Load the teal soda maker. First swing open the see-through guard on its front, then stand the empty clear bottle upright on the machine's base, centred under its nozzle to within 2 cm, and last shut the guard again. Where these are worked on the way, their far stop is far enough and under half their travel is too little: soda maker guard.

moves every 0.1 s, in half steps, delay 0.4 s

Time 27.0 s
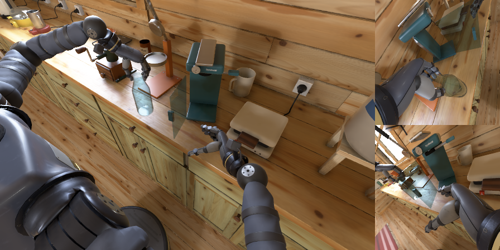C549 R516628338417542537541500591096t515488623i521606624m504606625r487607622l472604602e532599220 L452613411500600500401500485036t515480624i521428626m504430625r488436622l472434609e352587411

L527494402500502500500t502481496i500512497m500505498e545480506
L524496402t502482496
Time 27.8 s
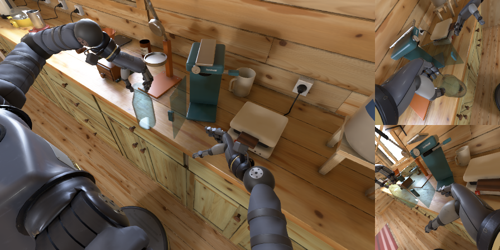C549 R516628338417542536540500592096t515488623i521606624m504606625r487607622l472604602e533599220 L460606380500600501401500487035t515480624i522429626m504431625r488436622l472435609e367581413

L539494412498502499500
L557496432500504500500e589474469
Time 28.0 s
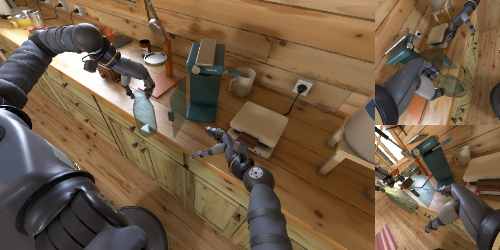C549 R516628338417542536540500592096t515488623i521606624m504606625r487607622l472604602e533599220 L464606367499600500401499488035t515480624i522429626m504431625r488436622l472435609e380577412

L575498457500504500500e577480469
L586498484498504499500e563496473
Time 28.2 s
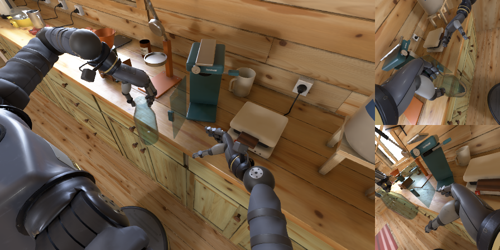C549 R516628338417542536540500592096t515488623i521606624m504606625r487607622l472604602e533599220 L466605360500600501401500489035t515480624i522429626m504431625r488436622l472435609e385575411

L587498503498504499500
L577498511498504499500
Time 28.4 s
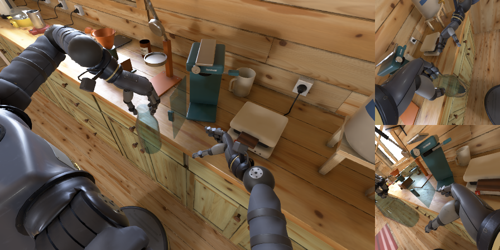C549 R516628338417542536540500592096t515488623i521606624m504606625r487607622l472604602e533599220 L470605350500600500401500489035t515480624i522429626m504431625r488436622l472435609e395573409

L564498510501504498500
L535498507501502498500
